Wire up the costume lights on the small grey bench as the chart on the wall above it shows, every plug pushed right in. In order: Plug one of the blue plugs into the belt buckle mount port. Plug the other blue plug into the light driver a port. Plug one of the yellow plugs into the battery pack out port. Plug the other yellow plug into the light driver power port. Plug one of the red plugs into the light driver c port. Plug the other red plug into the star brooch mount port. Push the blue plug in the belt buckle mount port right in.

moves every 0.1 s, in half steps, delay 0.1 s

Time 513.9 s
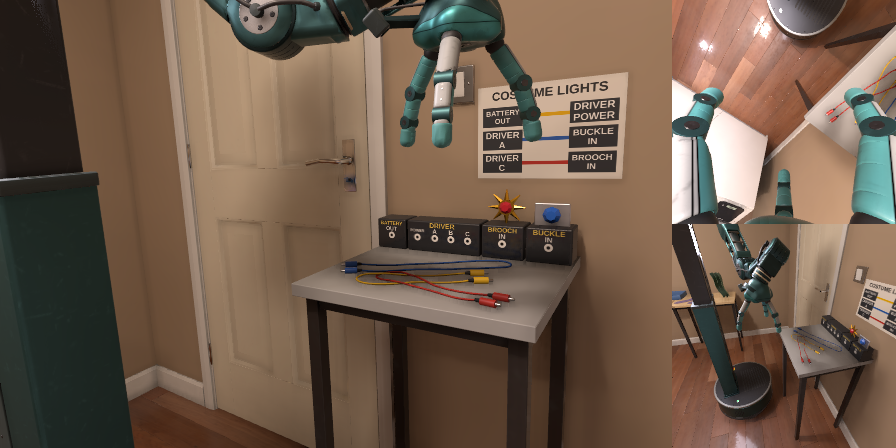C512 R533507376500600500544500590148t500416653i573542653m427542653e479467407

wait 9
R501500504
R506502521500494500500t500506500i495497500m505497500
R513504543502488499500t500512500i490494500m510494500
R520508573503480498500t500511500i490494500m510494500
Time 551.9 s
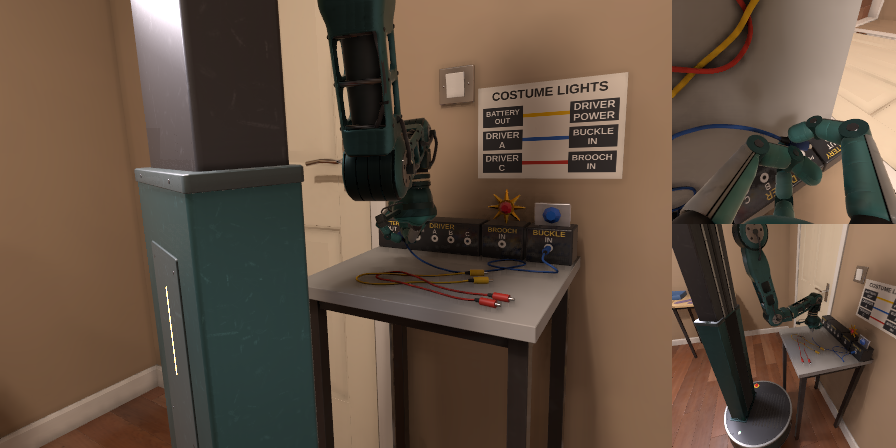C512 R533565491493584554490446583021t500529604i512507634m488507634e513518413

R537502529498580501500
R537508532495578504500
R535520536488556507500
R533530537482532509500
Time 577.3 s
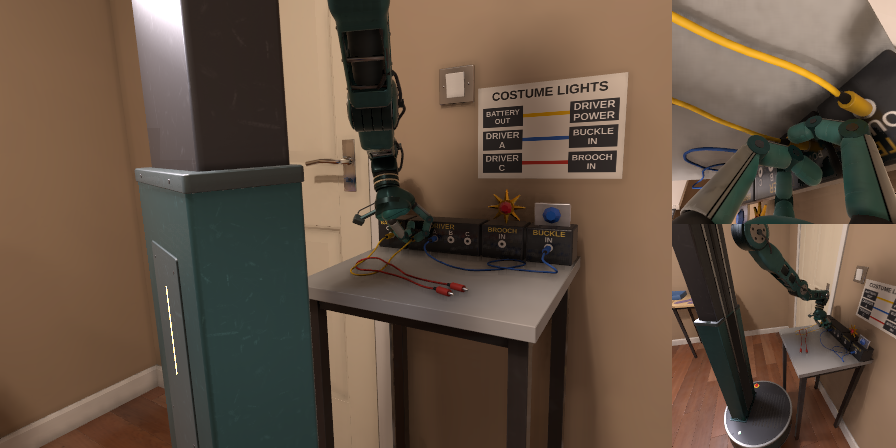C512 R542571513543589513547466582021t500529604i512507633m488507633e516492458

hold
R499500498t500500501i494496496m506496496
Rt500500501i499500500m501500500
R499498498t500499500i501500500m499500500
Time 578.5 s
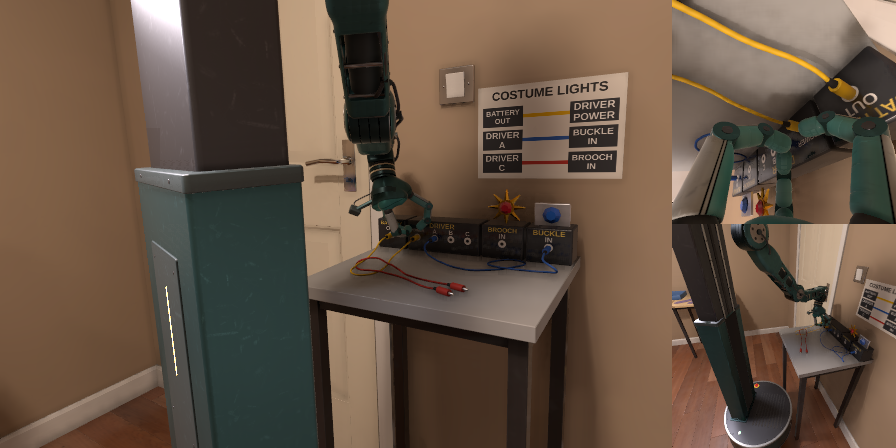C512 R540564512545588517545461581026t500493630i524514636m475514636e513499451

R492466453541512474500t500491503i498499500m503498500
R498472431534536479500t500494502i497498500m503498500
R505486418526558485500i496498500m503498500
R512500413519570488500
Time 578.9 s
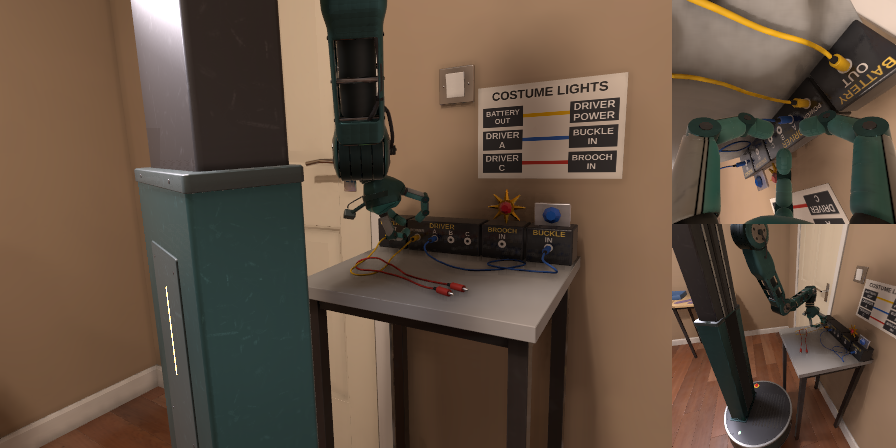C512 R539558503561572533542436564034t500478636i523514636m477513636e508513430

R513504412514574489500
R515506413510576490500
R513506412510576493500
R513508412508576494500
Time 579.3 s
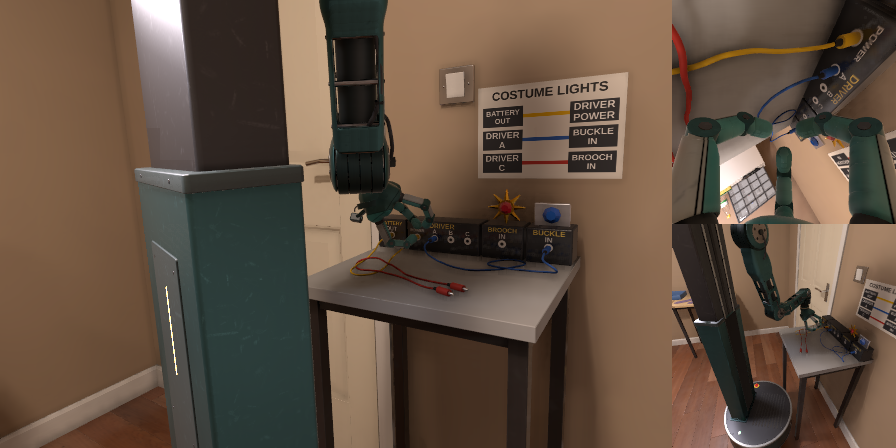C512 R542558484576564504561426528031t500477636i521512636m479512636e507516421

R515510413506576495500
R516514415507576500500
R517516417510576503500
R516512425515570513500
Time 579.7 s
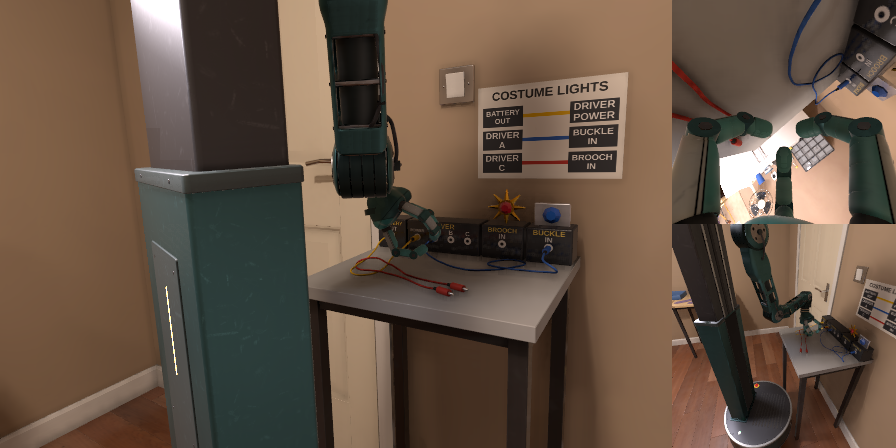C512 R545560465570563467564424489030t500477636i520512636m479512636e508518417

R513508438526560528500
R510506450535548536500
R508504461539540535500
R507502467532532526500
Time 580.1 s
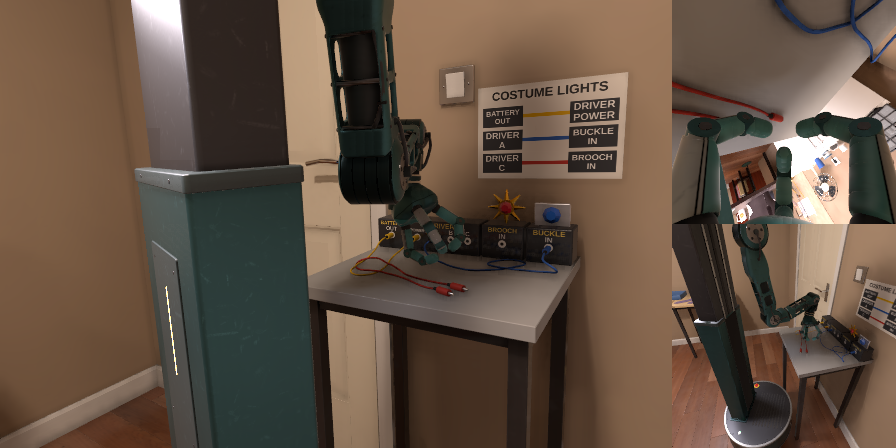C512 R547563451538580454562441449030t500477636i520512636m479512636e511519408

R507502472518528514500
R504504482506518505500
hold
hold
